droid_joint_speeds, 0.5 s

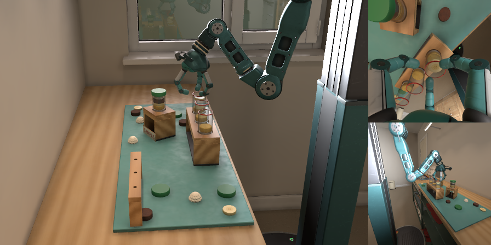R joints 21 6 135 18 -104 162, 398 -85 184, 0 0 -100, -99 -12 0, 45, tips 0 -31 136, 26 15 136, -26 15 137. Torso joints 772. Base. Camera 599 1333 703, -10 -91 -40, -99 11 0

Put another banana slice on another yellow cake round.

[-0.01, 0.08, 0.08, 0.02, -0.12, 0.03, 0.65, 0.000, -0.002, 0.002, 0.004, 0.002, 0.004, -0.001, 0.001, 0.004, 0.000, 0.000, 0.000, 0.000]
